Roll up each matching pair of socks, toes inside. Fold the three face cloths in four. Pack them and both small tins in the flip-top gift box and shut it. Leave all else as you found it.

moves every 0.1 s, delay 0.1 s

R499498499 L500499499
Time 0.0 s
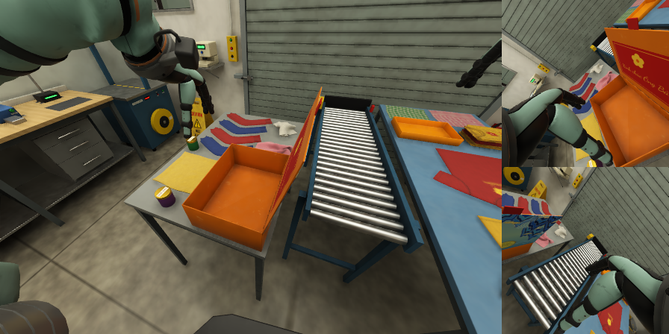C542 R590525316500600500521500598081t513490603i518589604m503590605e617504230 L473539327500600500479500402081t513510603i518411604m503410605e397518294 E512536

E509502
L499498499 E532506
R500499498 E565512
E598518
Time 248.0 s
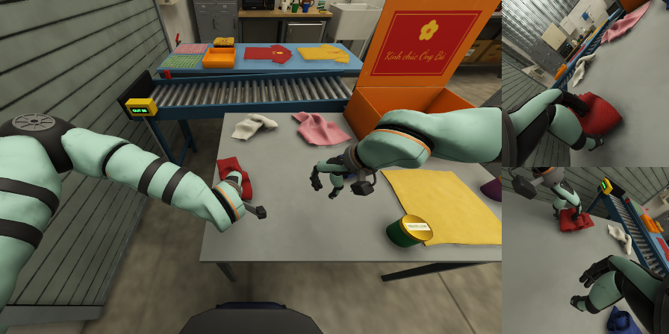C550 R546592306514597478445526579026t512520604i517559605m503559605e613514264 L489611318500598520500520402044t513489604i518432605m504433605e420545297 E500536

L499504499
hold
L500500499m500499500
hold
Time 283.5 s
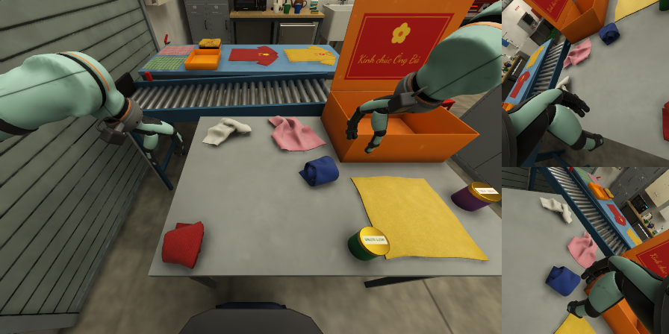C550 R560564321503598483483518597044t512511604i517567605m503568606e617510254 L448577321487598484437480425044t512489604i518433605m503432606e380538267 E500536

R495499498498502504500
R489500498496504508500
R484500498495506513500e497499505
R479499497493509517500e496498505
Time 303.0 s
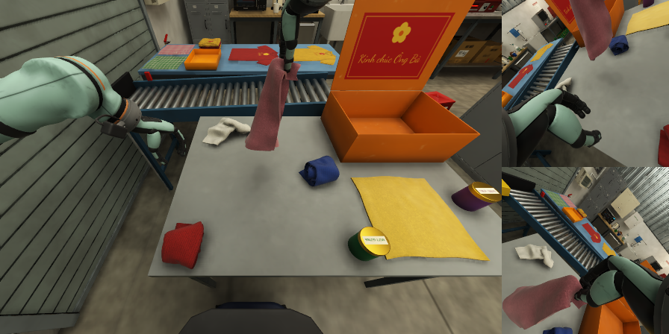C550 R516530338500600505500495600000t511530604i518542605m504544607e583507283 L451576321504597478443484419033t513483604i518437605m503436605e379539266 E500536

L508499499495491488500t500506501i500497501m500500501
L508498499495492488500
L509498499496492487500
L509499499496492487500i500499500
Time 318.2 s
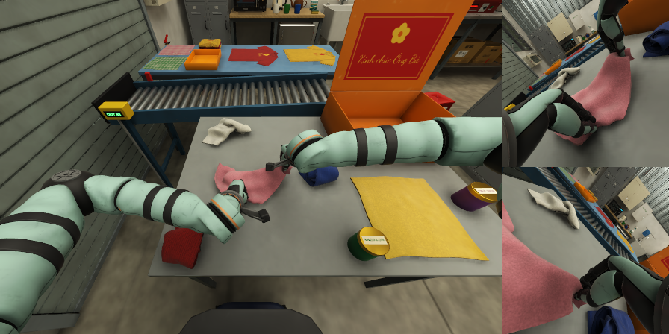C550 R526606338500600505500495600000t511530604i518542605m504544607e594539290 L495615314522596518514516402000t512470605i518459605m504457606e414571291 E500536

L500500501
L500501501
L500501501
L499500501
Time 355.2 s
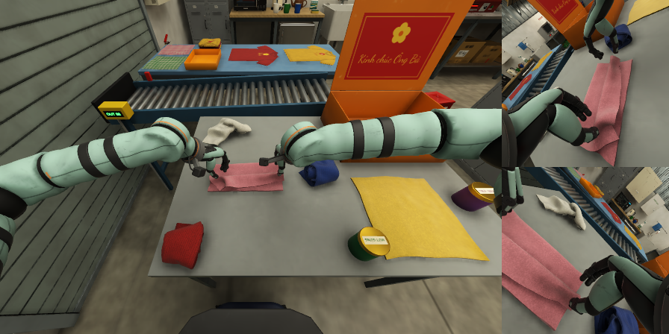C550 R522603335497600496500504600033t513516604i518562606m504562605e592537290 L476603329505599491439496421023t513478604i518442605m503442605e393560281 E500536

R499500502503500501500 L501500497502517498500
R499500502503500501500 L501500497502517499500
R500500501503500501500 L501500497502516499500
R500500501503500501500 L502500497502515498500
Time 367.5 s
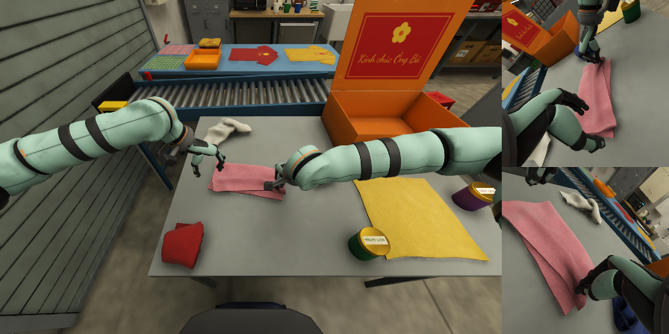C550 R521611322495599490492510599000t511545601i517534602m503543604e595542289 L469597326491599487414486450051t513492605i518429605m504428605e391554280 E500536

hold
hold
R501496500500501500500
R501493501499502500500t505519487i499490493m501493496
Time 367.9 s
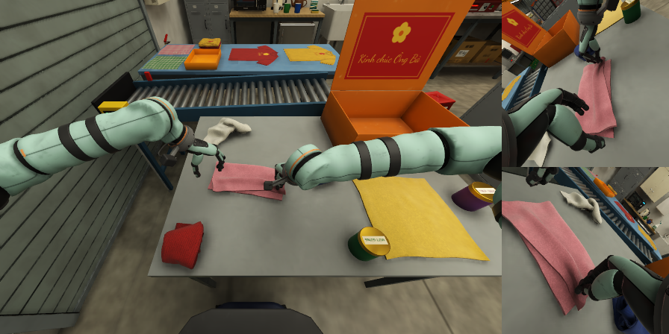C550 R521611321496599489491511599000t511545601i517534602m503543604e595542289 L469597326491599487414486450051t513492605i518429605m504428605e391554280 E500536

R501490501498502500500t503500498i500505500m500502499
R501488502498503500500t502483503i502517503m500509501
R502487502498503500500t502481504i501519504m500509501
R502487502498503500500m500507502e497489500
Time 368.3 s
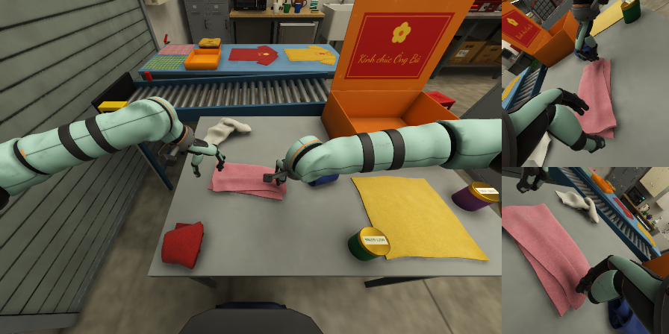C550 R522607323495599486496514599000t510544599i517536600m503547603e595539289 L469597326491599487414486450051t513492605i518429605m504428605e391554280 E500536

R502488502498503499500
R501489502498502499500
R501490501498502500500
R501492501
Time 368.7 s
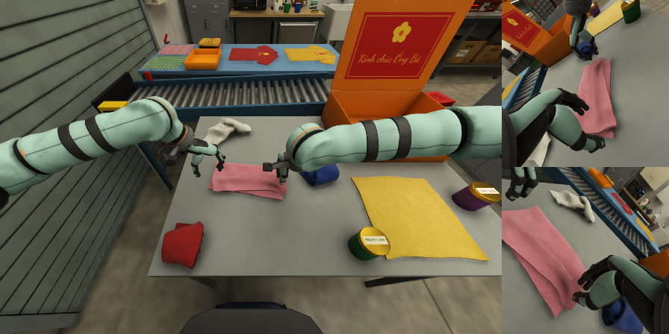C550 R522603323495599484499516599014t513526604i518553605m503553605e594534289 L469597326491599487414486450051t513492605i518429605m504428605e391554280 E500536

R501495500
hold
hold
R498499500500497500500t500497500i500503500m500503500 L499498499t500496500i500503500m500503500
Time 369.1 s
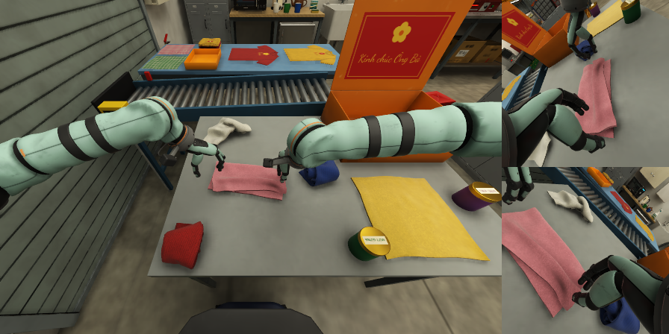C550 R522601324495598483500517598015t513526604i518553605m503553605e594533288 L469597326491599487414486450051t513492605i518429605m504428605e391554280 E500536

R495499501501493500500t500491500i500509500m500508500 L498497500500501500500t500494500i500505500m500505500
R494499501501490501500t500486500i500513500m500513500 L498496500t500494500i500505500
R494499501501489501500t500484500i500515500m500515500 L498496500t500495500i500505500m500505500
R493499501502488501500t500489500 L498496500i500504500m500505500
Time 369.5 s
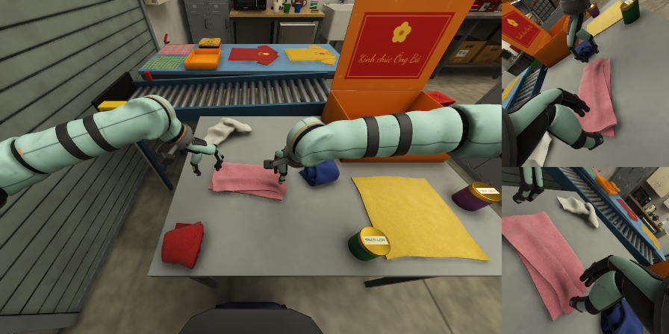C550 R520601325496598483489517598035t513516605i518563605m503563605e595534288 L468596326491599487414486451041t513487605i518434605m504433605e391554280 E500536

R492499501502486501500 L497496500500501500500t500491499i500506500m500503500
R492498502501485501500 L497495500t500499500i500502500
R491498502502485501500 L497495500t500492498i500506499m500503499
R491499502502484501500 L496495500500501500500t500503500i500499500m500501500
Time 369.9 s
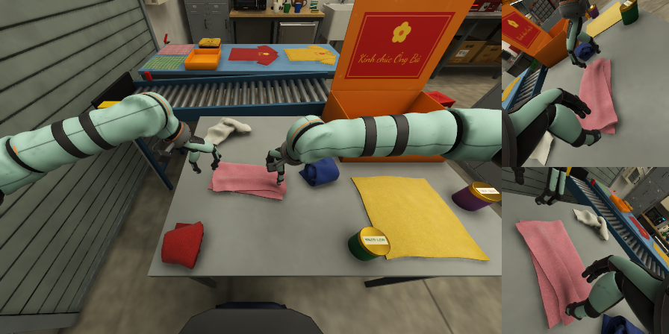C550 R517601326499599484468514594051t513507605i518571605m503571605e595537289 L467595327491599487413486452031t513482604i518439605m504437605e391553280 E500536

R491499502502484501500 L496495501
R490499502502483501500 L496495501
R490499502502483502500 L496495501501501501500
R490499502502483502500 L496495501
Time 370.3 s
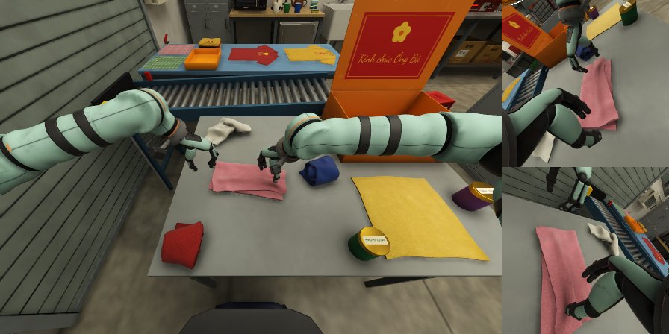C550 R512602327501599487445511583052t513507605i518571605m503571605e594540289 L465594328491599488413486453033t513484604i518438605m504438605e390552279 E500536

R490499502502483501500 L496495500500501500500
R490499503501483501500 L496495500500501500500
R490498502501483502500 L495495501500501500500
R490499502502484502500 L495494501500502500500
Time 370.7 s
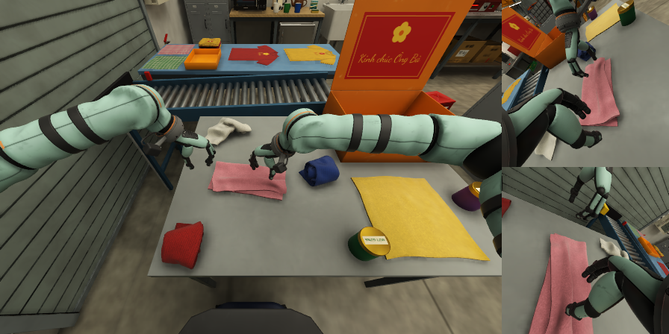C550 R508602329502599490425508566052t513507605i518571605m503571605e593543291 L463592328490599488412486454034t513484604i518438605m504438605e389551279 E500536

R491499502502485501500 L495494501
R491499502501485501500 L495495502501501500500
R491500501501486502500 L495495502501502500500
R491500501501487502500 L494495501
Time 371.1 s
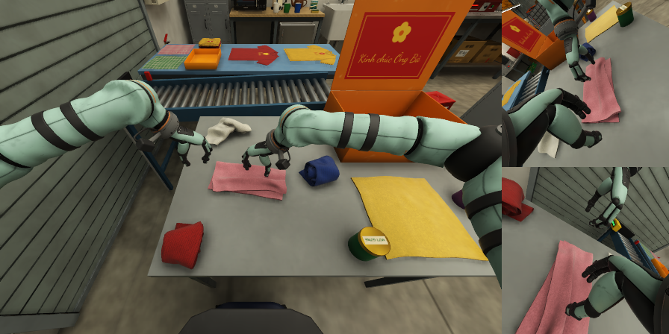C550 R504602331502600492412506547052t513507605i518571605m503571605e590547292 L460590330490599489411486456034t513484604i518438605m504438605e389551278 E500536

R492499502501488501500 L494494502500502501500
R492501501501488502500 L494494503501503501500
R492504501501488503500 L492494503502504501500
R491507501501488503500 L491494504502506501500
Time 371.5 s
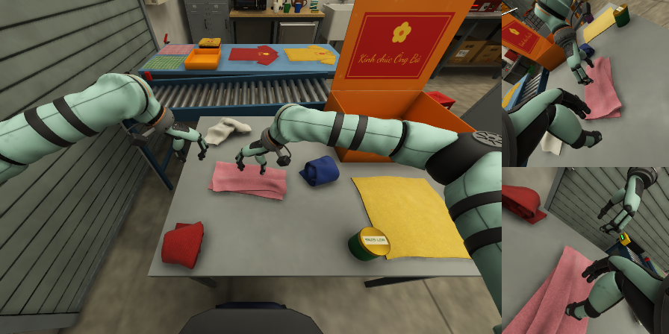C550 R500603331501600494404503529052t513507605i518571605m503571605e586551294 L457588331489599491410486460034t513484604i518438605m504438605e388550278 E500536

R492509501501489503500 L490494505503507501500
R494509500501491502500 L491495505503506501500
R496510499501494502500 L492496503502505501500
R498509499 L494497502501504501500
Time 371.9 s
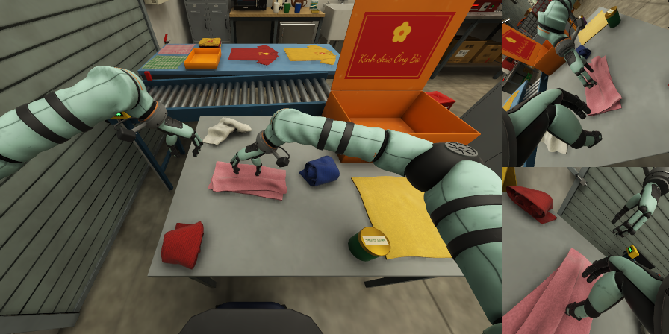C550 R496607332499600494401499515052t513507605i518571605m503571605e582557294 L454587333487599495407486467034t513484604i518438605m504438605e388550277 E500536

R500509499500499500500 L495498502500503500500
R501510499 L496498502500503500500
R501509499 L497499501500503500500
R501507499 L498498500
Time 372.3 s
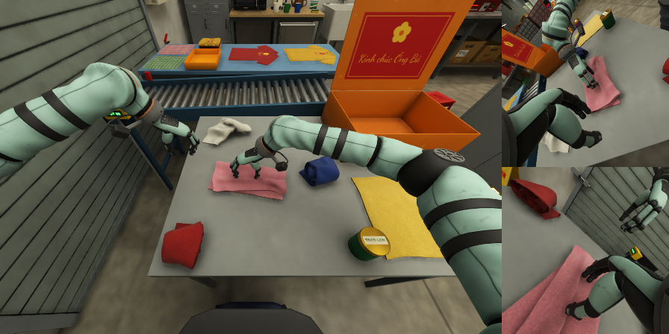C550 R496612332498600495401499512052t513507605i518571605m503571605e581561294 L451586335487599496405486473034t513484604i518438605m504438605e388550277 E500536

R501506499 L498498500500501500500
hold
hold
hold
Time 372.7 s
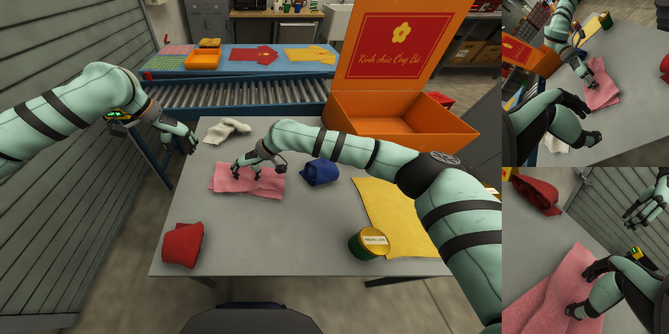C550 R496614333498600495401499512052t513507604i518571605m503571605e581562294 L450587335487599496404486474034t513484604i518438605m504438605e388550277 E500536

hold
Rm501501500
hold
L501498500
Rt500501500
L501498499
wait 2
Rt500506500i500495500m500495500
Rt500505500
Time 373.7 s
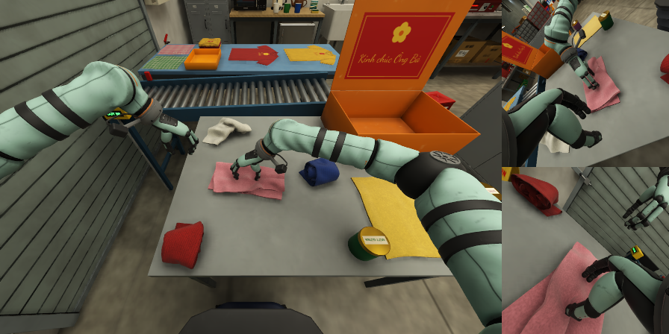C550 R496614333498600495401499512053t513507604i518571605m504572605e581562294 L450586336487599496404486474034t513484604i518438605m504438605e388550277 E500536

R500501499t500505500i500495500m500495500
Rt500505500i500495500m500495500
Rt500505500i500495500m499495500
Rt500505500i500495500m499495500
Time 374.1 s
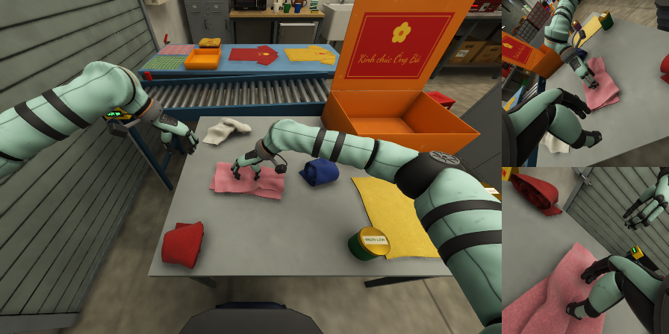C550 R496614333498600495401499512045t513509604i518566605m504566605e580562294 L450586336487599496404486474034t513484604i518438605m504438605e388550278 E500536

R501500499t500505500i500495500m500495500
Rt500505500i500495500m500495500
Rt500505500i500495500m500495500
Rt500505500i500495500m500495500
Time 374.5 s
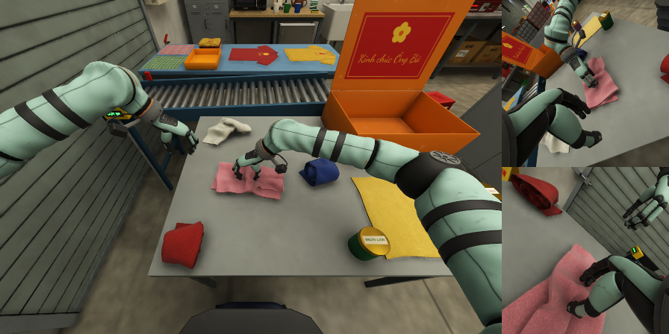C550 R496614333498600495401499512037t513511604i518560605m503560605e581562294 L450586336487599496404486474034t513484604i518438605m504438605e388550277 E500536

Rt500505500i500495500m500495500
Rt500506500i500495500m500495500
Rt500506500i500495500m500495500
Rt500506500i500495500m500495500
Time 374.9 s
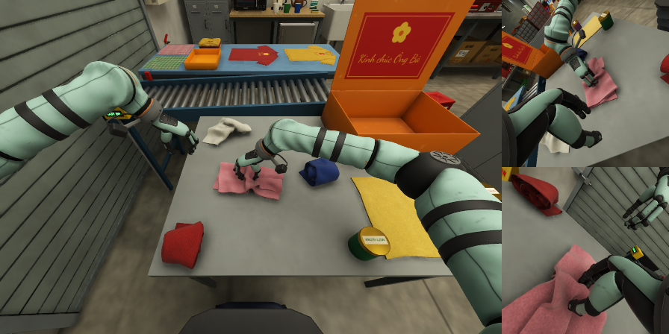C550 R496614333498600495401499512028t513514605i518554605m503555605e581562294 L450586336487599496404486474034t513484604i518438605m504438605e388550277 E500536

Rt500506500i500494500m500495500
Rt500507500i500494500m500494500
Rt500508500i500493500m500494500
Rt500503499i500493499m500494499
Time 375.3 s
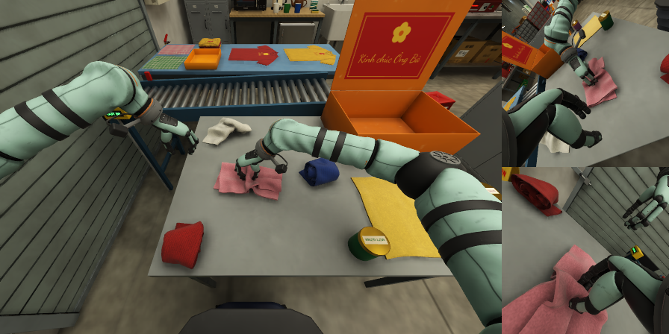C550 R496614333498600495401499512021t513516605i518549606m503550606e581562294 L450586336487599496404486474034t513484604i518438605m504438605e388550278 E500536

Ri500491498m500494499
Rm500494499
Rt500503500i499494498m500494500
R500500498m500495500
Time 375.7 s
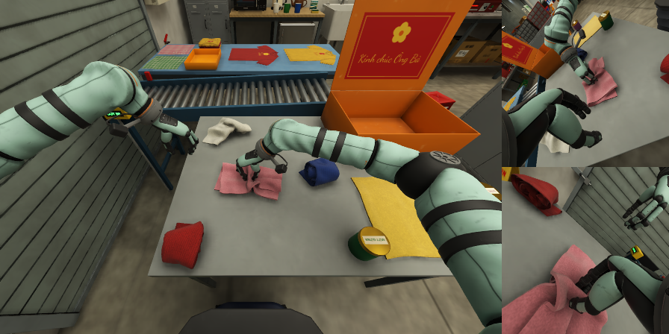C550 R496614333498600495401499512014t513516604i519542605m503543605e581562294 L450586336487599496404486474034t513484604i518438605m504438605e388550277 E500536

Rt501519496i498490495m501495497
Rt503535488i497481489m501490493
R501501499t505543479i496476483m502487491
hold
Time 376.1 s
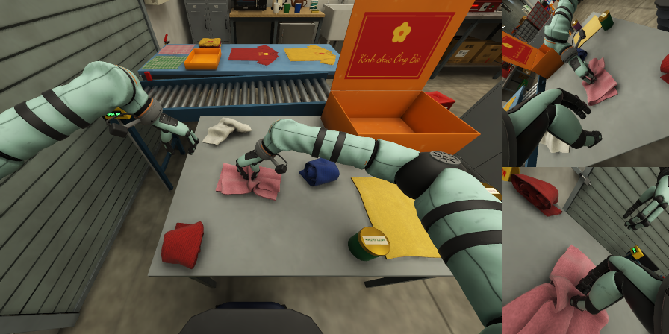C550 R496614333498600495401499512006t513519604i517538604m504539605e581562294 L450586336487599496404486474034t513484604i518438605m504438605e388550277 E500536

Ri496476484
Rt505540479m501487492
Rt505541479m502486492
Rt505542479
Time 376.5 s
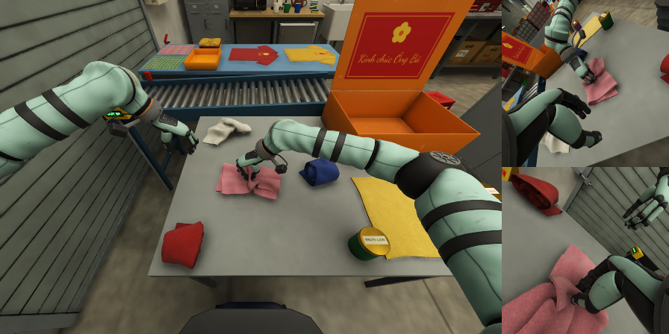C550 R496614333498600495401499512004t513521604i518537604m504539605e581562294 L450586336487599496404486474034t513484604i518438605m504438605e388550277 E500536

Rt505543478
Rm502486491
R500501499
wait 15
R500494499501500500500
R500489498
R500485498502500500500
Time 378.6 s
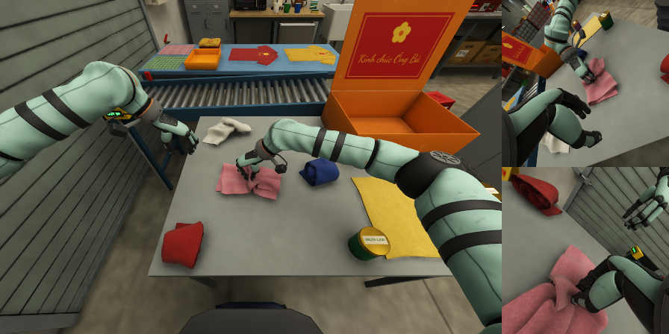C550 R496614333498600495401499512004t513522604i518537604m503538605e581562294 L450586336487599496404486474034t513484604i518438605m504438605e388550277 E500536

R501481498502500500500
R501479498502501499500
R500478497502500499500
R500479498502500500500
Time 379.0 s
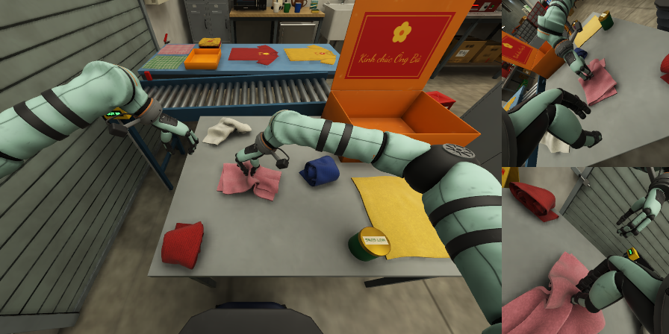C550 R496606332499600498401499513004t513522604i518538604m503538605e582557294 L450586335487599496404486474034t513484604i518438605m504438605e388550277 E500536

R501480498501500500500
R502480498
R501479497
R502478497500499500500
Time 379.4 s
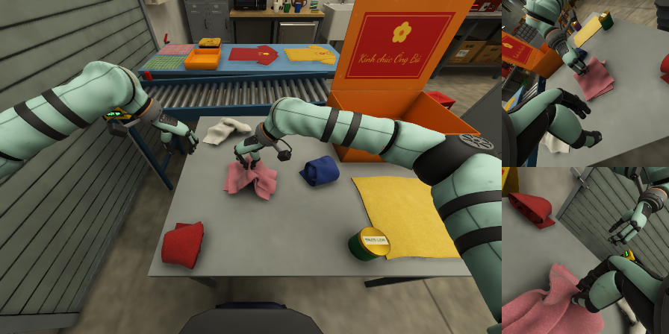C550 R496598332500600500401500513003t513522604i518538604m503538605e583552295 L450586335487599496404486474034t513484604i518438605m504438605e388550277 E500536

R503478497
R504479496500499500500
R504479496
R503480496500499500500
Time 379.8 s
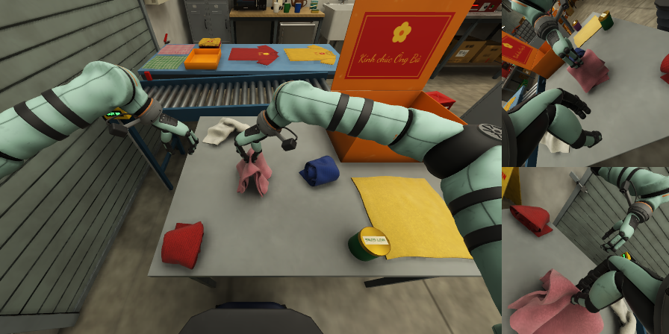C550 R497589331500600500401500511003t513522604i518538604m503538605e584547294 L450586335487599496404486474034t513484604i518438605m504438605e388550277 E500536

R503482496500498500500
R503486497
R503490497
R502493498
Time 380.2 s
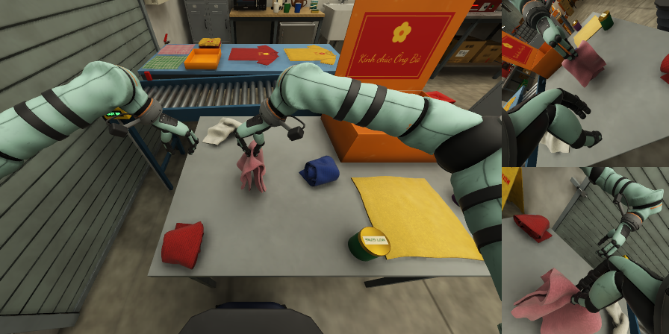C550 R498582330499600500400499510003t513522604i518538604m503538605e585544294 L450586336487599496404486474034t513484604i518438605m504438605e388550277 E500536

hold
hold
hold
hold
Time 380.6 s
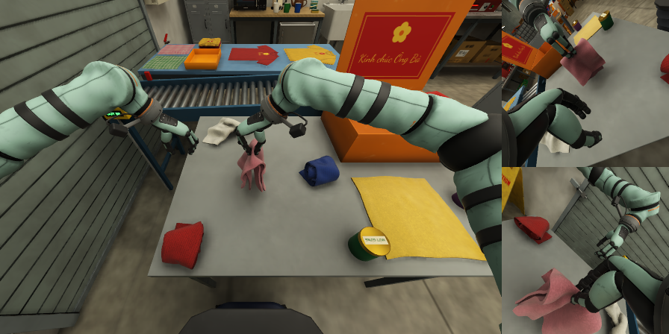C550 R498581330500600500400500509003t513522604i518538604m503538605e585543294 L450586335487599496404486474034t513484604i518438605m504438605e388550277 E500536

hold
hold
hold
hold
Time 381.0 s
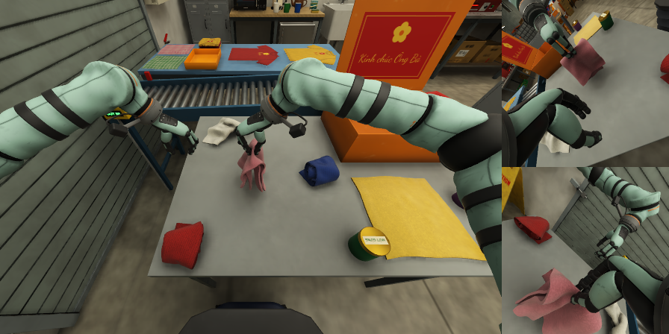C550 R498581330500600500400500509003t513522604i518538604m503538605e585543294 L450586335487599496404486474034t513484604i518438605m504438605e388550277 E500536

hold
hold
hold
hold
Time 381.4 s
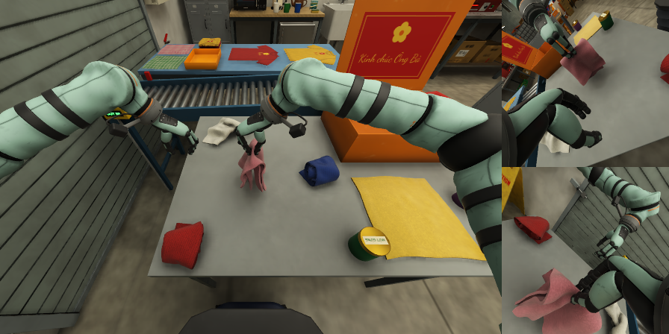C550 R498581330500600500400500509003t513522604i518538604m503538605e585543294 L450586335487599496404486474034t513484604i518438605m504438605e388550277 E500536

hold
hold
R501498498
R505498495500499499500
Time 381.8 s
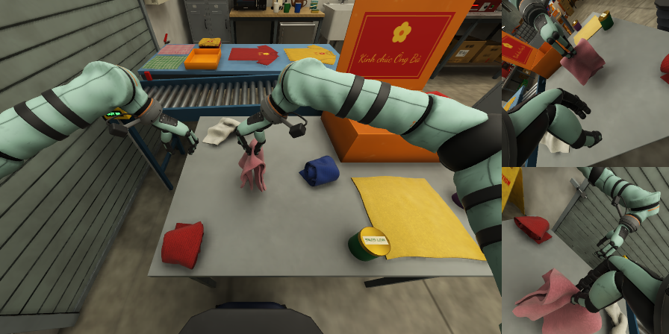C550 R498581330500600500400500509003t513522604i518538604m503538605e585543294 L450586335487599496404486474034t513484604i518438605m504438605e388550277 E500536

R509498493
R512497491500499498500
R514497489
R516497488500499498500e512493494
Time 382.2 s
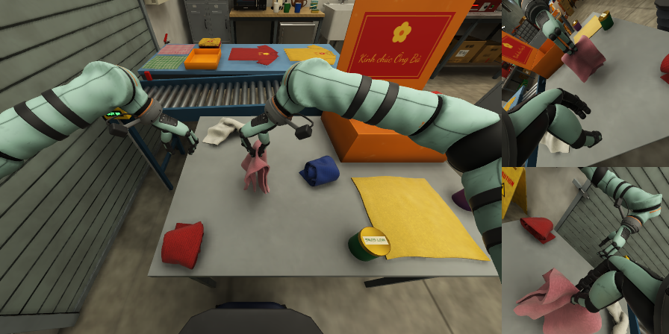C550 R502580327501600500400501508003t514522604i518538604m503538605e588542292 L450586335487599496404486474034t513484604i518438605m504438605e388550277 E500536

R517496487500499497500e513493493
R518496487499499497500e512495493
R518496487499499497500
R519496486499499497500
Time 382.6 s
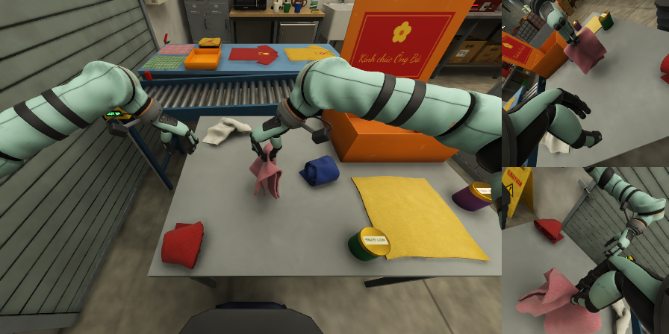C550 R509579322505600500400505507003t514522604i518538604m503538605e595539289 L450586336487599496404486474034t513484604i518438605m504438605e388550277 E500536

R519497486500499497500
R519497487500499496500
R520497487499499496500
R520497488499499496500
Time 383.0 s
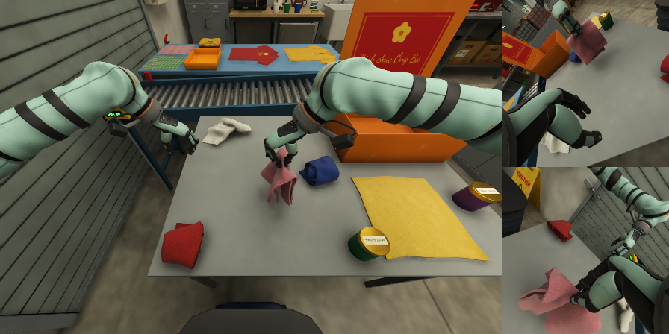C550 R517579317510600500401510506003t514522605i518537604m503537605e601537285 L450586336487599496404486474034t513484604i518438605m504438605e388550277 E500536

R519497489500499496500
R518497491500499496500
R518498492499499496500
R517499493499499496500
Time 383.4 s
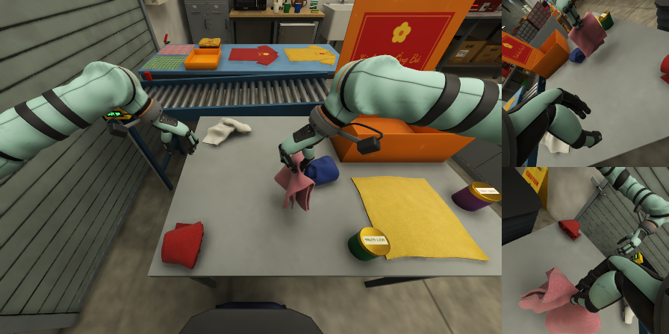C550 R525578313514599500401514505003t514522605i518537604m503537605e607535280 L450586336487599496404486474034t513484604i518438605m504438605e388550277 E500536

R517499494499499496500
R517500494500499495500
R518500494500499494500
R518500494500500494500
